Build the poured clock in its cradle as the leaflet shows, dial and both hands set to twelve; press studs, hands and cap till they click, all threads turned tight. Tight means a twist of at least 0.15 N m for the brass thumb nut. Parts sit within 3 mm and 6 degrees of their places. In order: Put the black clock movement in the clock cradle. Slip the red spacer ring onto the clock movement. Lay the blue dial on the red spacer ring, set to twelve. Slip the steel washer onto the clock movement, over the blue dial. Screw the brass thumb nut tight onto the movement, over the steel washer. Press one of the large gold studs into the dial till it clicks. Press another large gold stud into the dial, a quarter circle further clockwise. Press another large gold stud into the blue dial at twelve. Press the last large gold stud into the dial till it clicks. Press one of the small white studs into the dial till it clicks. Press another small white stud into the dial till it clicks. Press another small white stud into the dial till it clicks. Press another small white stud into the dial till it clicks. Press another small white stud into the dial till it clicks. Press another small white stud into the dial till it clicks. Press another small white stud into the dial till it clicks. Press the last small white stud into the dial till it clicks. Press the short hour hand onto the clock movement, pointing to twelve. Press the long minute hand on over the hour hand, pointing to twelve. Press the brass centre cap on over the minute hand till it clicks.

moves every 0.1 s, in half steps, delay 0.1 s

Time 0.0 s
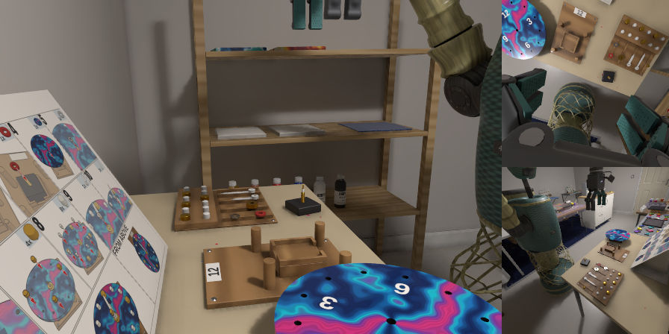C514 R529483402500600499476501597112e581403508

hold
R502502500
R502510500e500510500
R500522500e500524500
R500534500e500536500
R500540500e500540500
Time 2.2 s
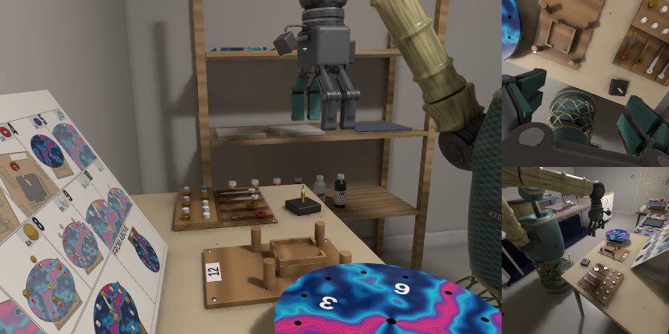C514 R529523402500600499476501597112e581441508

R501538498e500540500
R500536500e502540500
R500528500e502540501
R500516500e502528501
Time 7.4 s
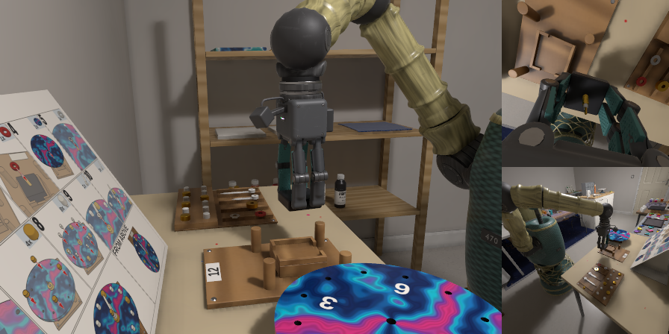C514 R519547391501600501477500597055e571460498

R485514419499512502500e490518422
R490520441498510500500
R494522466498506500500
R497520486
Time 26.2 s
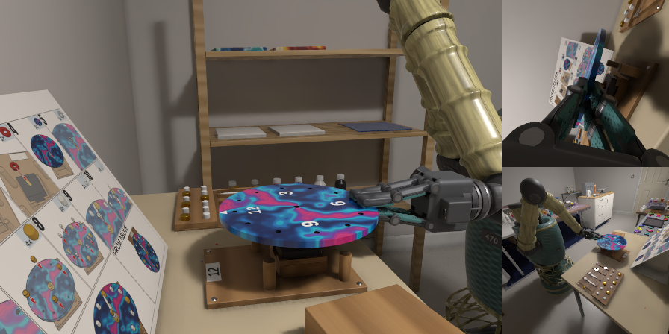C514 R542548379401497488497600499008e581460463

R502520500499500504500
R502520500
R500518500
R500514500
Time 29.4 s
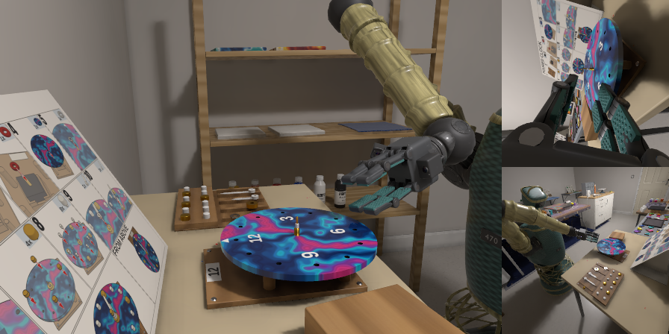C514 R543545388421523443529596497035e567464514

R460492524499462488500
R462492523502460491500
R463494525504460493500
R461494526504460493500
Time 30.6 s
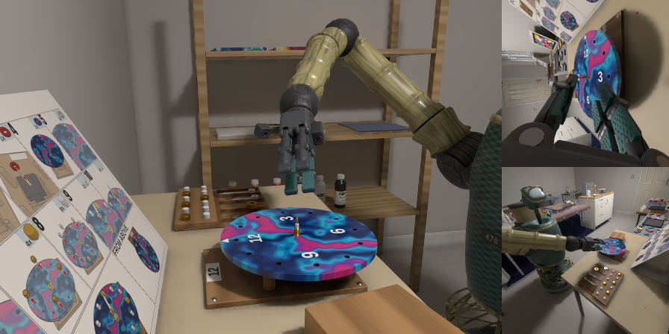C514 R517543404490544411525588540035e571477558

R460508524524470507500
R460510524527472508500
R460512522529476510500
R460512522529478512500
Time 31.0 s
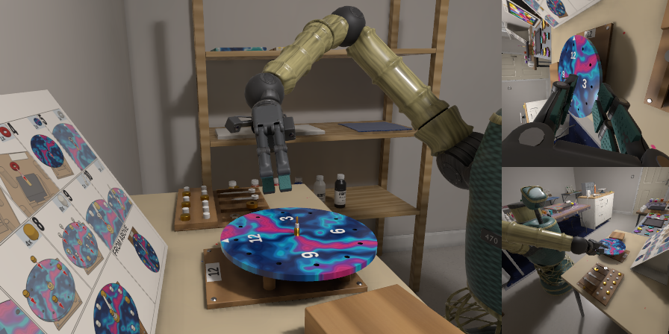C514 R509545409506559419510580559035e573470548

R460514522531480511500
R460518522533482511500
R461520519536486512500
R465522518536488512500
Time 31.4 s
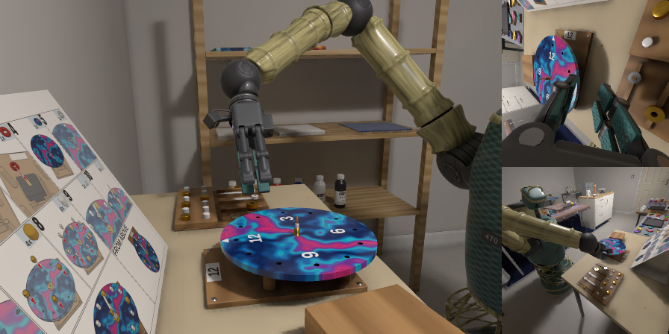C514 R500548414511576436494564576035e573464533

R469522516536492512500
R474524512538494512500
R480524511539496509500
R483524508537498508500e516482410
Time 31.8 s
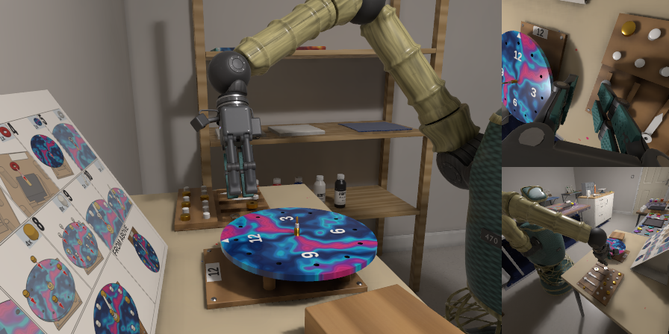C514 R494553418508591459484541590035e576458515

R492516502522500507500
R498506500509500504500
hold
hold
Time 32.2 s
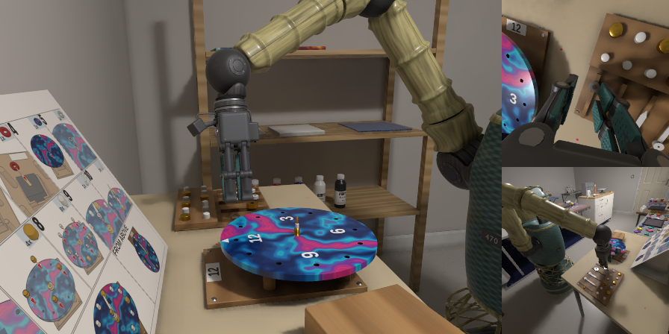C514 R492555419505596472483528594035e578455503

hold
hold
R498510500515500503500
R495516503532502505500
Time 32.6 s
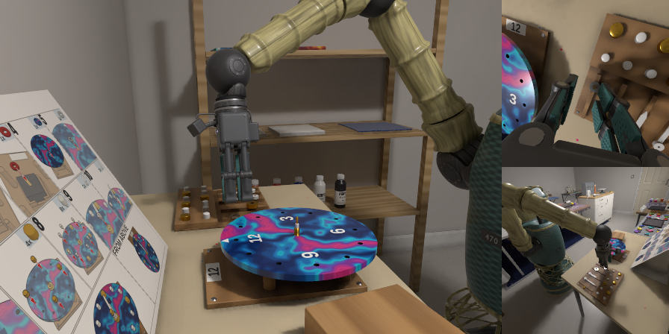C514 R492555419504596473483527595035e578455503

R496516501539504507500
R497512505536506506500
R499508504523504503500
R500506500509502502500
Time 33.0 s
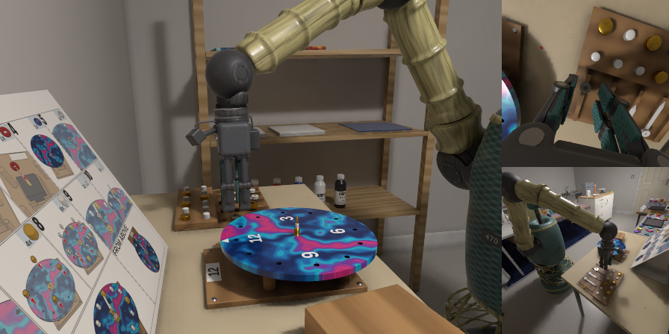C514 R492559420500600498485502599035e583453483

hold
hold
hold
hold
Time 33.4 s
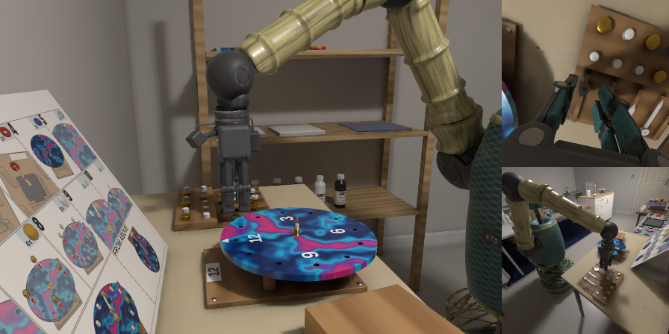C514 R492559420500600500486500599035e584453480

R500510498500500500493
R499520496
R497522497
R500516498
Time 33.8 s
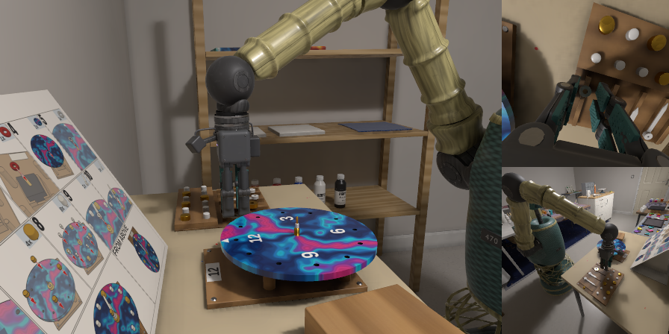C514 R491562420500600500486500599028e583454479

R500510500
R500508500
hold
hold
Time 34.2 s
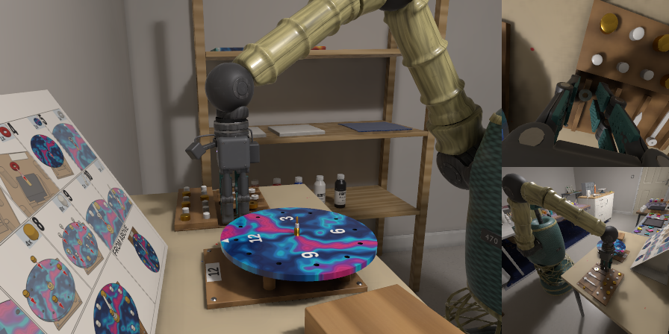C514 R491565420500600500486500599028e582455479

R500498500500500500486
hold
hold
hold
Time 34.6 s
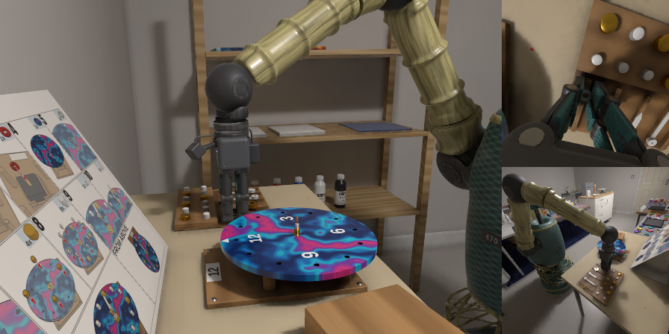C514 R491564420500600500486500599016e582455479

R502498500
R502488500
R503474495
R510456479
R521444460
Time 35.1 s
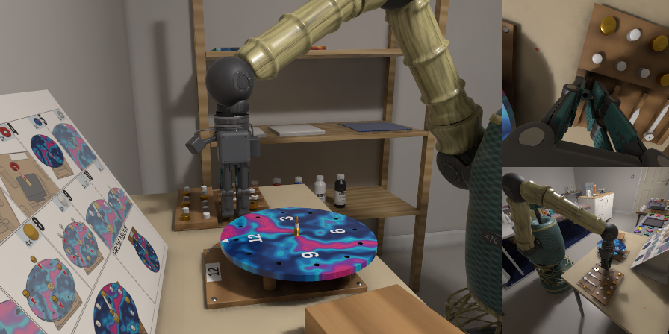C514 R492561419500600500486500599016e583454479

R531442441
R539446429
R543454420
R542458418e524496463
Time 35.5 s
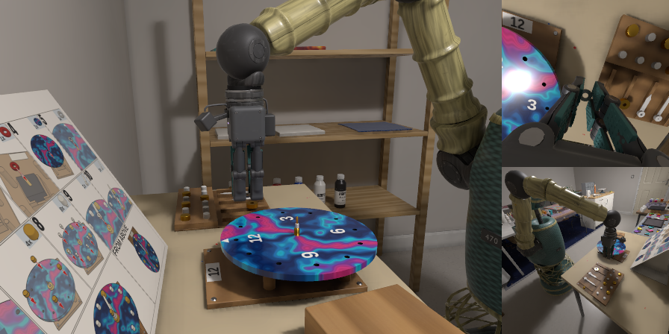C514 R499549406500600500486500599016e589452474

R544466418
R546472415
R546480417
R543488422
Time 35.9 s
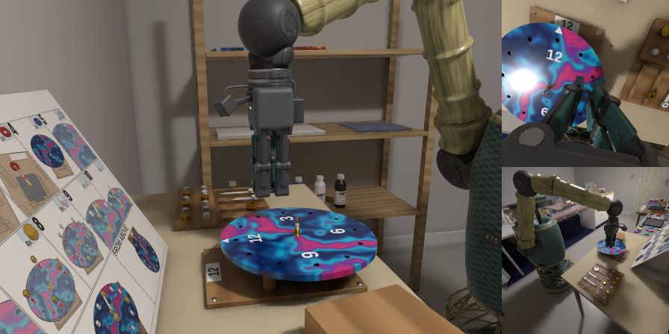C514 R509541387500600500486500599016e595451464

R533504439e497508478
R524516453e481510496
R513520474e482508502
R506516488e490506500
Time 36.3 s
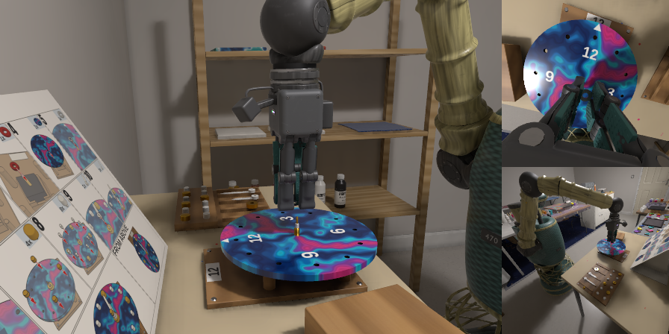C514 R515543375500600500486500599016e596453458

R503508497
hold
hold
hold
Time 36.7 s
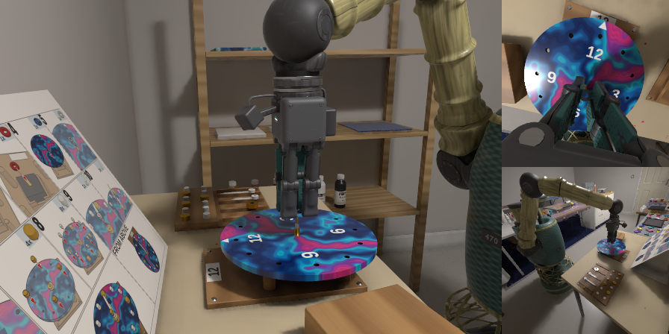C514 R516545374500600500486500599016e595453458

R500504498
R501510498
R502518500
R500522500
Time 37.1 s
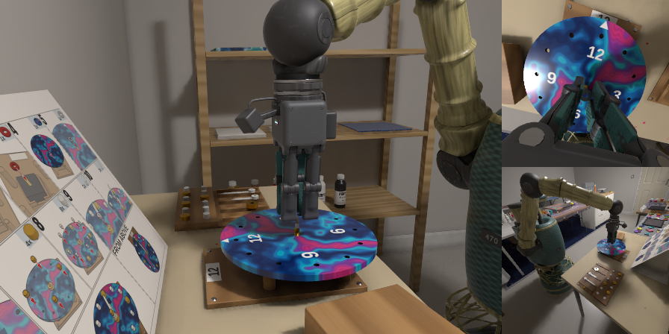C514 R516546374500600500486500599016e595454458

R500522500
R500520500
R502514500
R500510500
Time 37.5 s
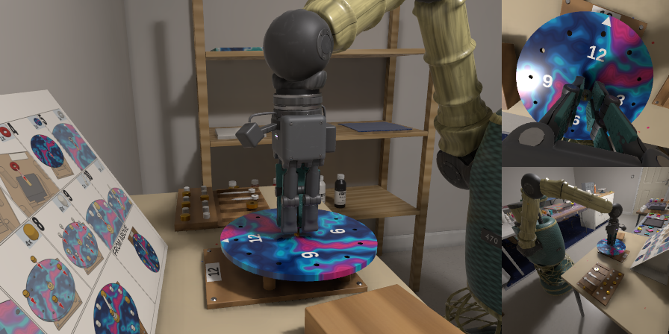C514 R516550374500600500486500599016e594454457

R500506500
hold
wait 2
R500502500
R500504500
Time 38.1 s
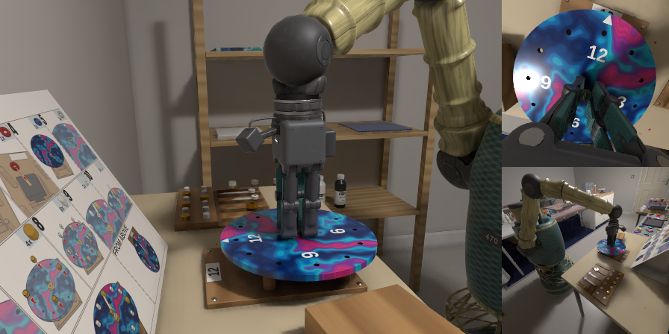C514 R516552374500600500486500599016e593455457

hold
R502502500500500500509
hold
hold
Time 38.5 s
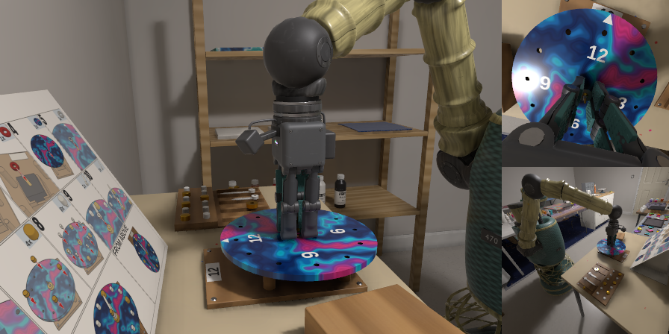C514 R516552374500600500486500599017e593455457

hold
R500498500
R500488500
R500478500500496500500
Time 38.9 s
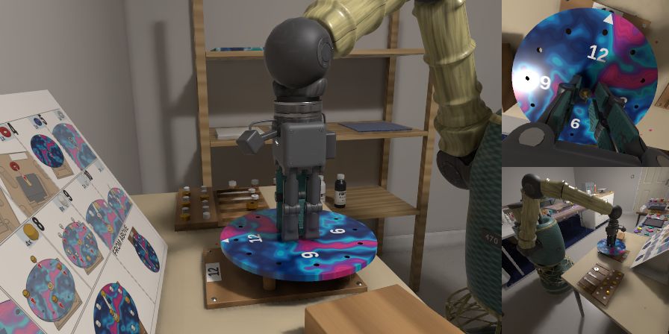C514 R516552374500600500486500599025e593455457

R499462504500484500500
R496454511500470500514
R488460538500462500500
R482476564500460500500
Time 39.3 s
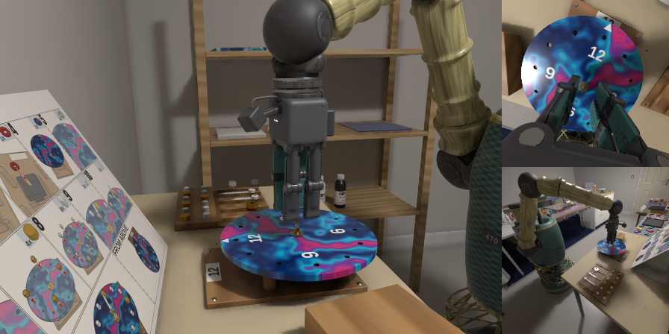C514 R516544376500600500470500596036e593453461

R476490584500462498500
R475500588500462498500
R475508588500462500500e471498587
R476512590502462500500e471502589
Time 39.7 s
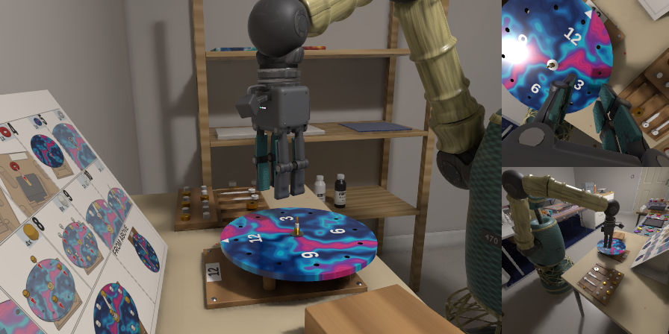C514 R510542394500600499444500583039e588451477

R476516590502462500500
R477522587500462500500
R477526586500462500500
R476528584500462500500
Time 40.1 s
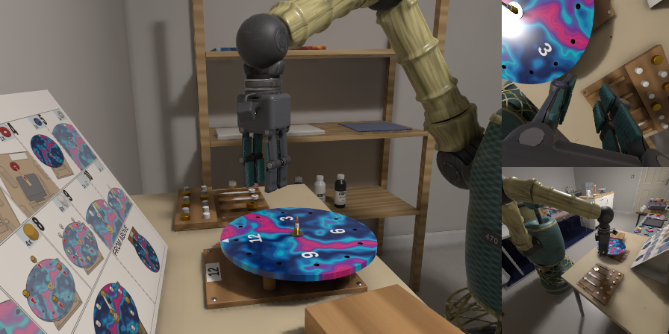C514 R505547413500600499423500563039e582452496

R478532575502462500500
R483536568502462500500e471524568
R487536550500462500500
R492534535500462500500
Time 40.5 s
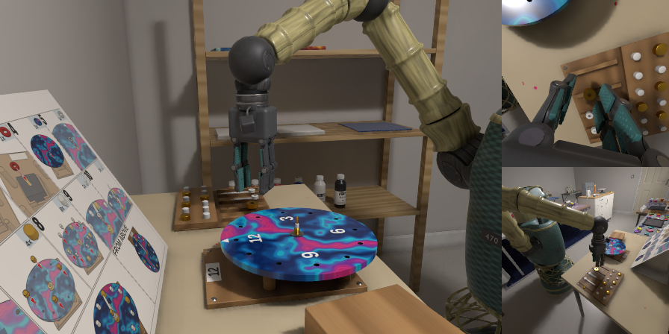C514 R501554429500600500408500539039e577457512

R495524515500462500500
R499518504502464500500
R500510502502478500500
R500502500500492500500
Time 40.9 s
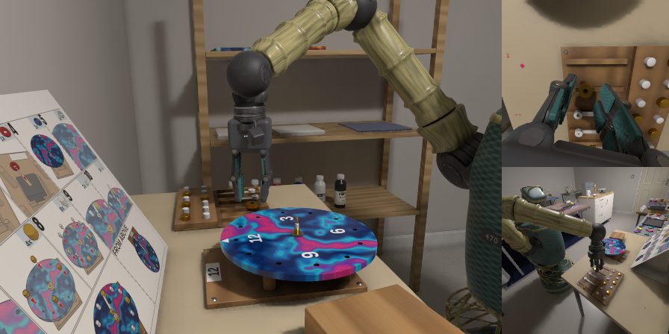C514 R500559433500600500401500513039e571461520

hold
hold
R500508500500500500495
R500516500
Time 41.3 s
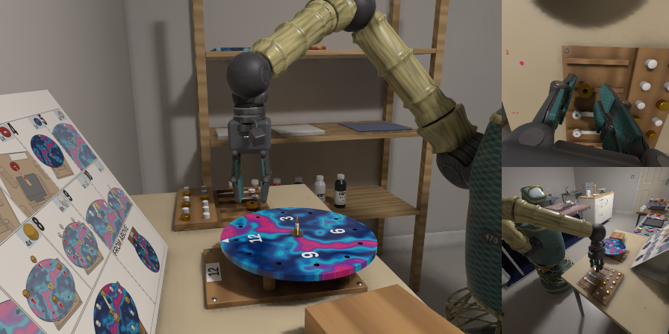C514 R500559433500600500401500511039e571462520

R500518500
R500514500
R500510500
R500508500
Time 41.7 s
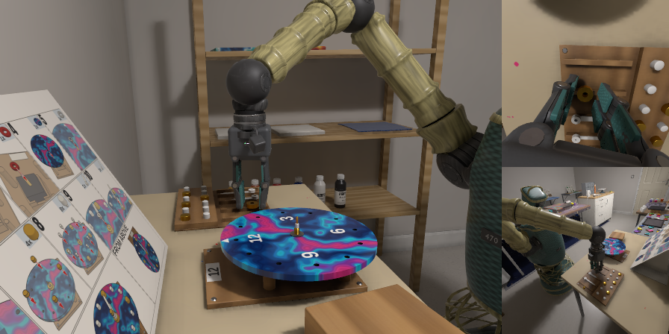C514 R499563433500600500401500511034e570462520

hold
hold
R500500500500502500484
hold
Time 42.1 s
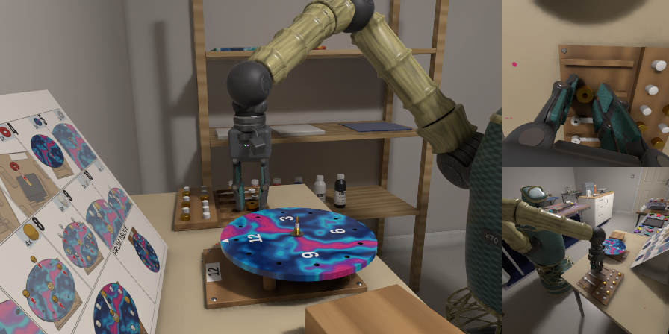C514 R499563433500600500401500511034e570463520

R502500500500500500500
hold
hold
R500494498
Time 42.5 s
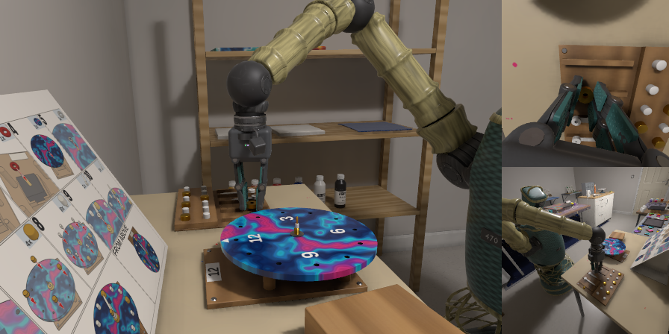C514 R500564433500600500401500512021e570463520

R500486498500498500500
R503474493500484500500
R505462485500470500500
R508458465500464500500e492508500
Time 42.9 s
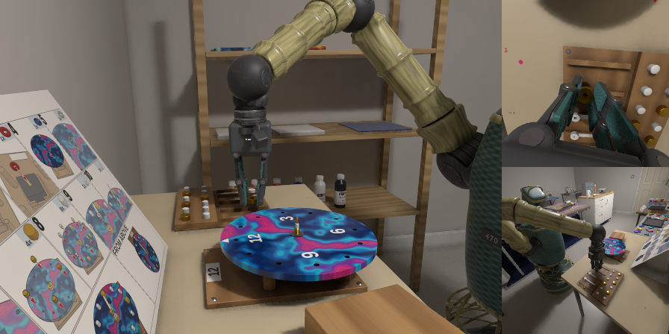C514 R500560432500600500400500504021e570462520

R513458450500464500500
R515462441500464500500
R518464438500464500500
R520470436500462500500
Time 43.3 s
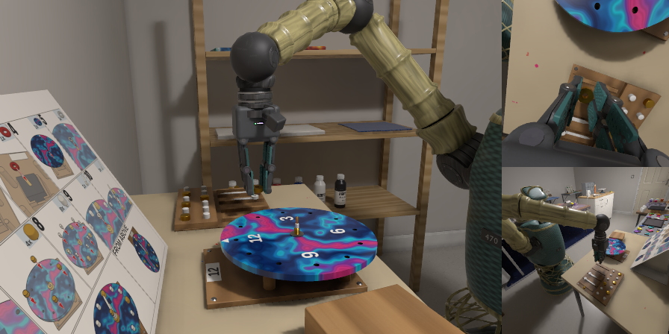C514 R503551421500600500403500476021e569463518

R517472434500462498500
R519476432500464498500
R519476432500464500500e483512463
R519478432500462500500
